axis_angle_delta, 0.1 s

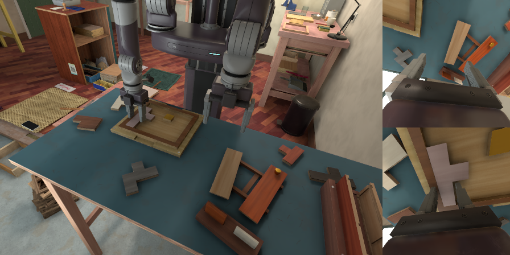R 354 -180 856, 0 1 -100, 12 99 1, 45. L 479 171 1023, 0 0 -100, 0 100 0, 94. Base. Camera 941 182 1372, -75 -17 -64, -28 96 8

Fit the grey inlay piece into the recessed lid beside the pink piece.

right position: 0.1 0.1 0.6
left position: 0.0 0.0 0.0; rotation: 0.34 -0.94 0.02 0.1
base: 0.0 0.0 0.0
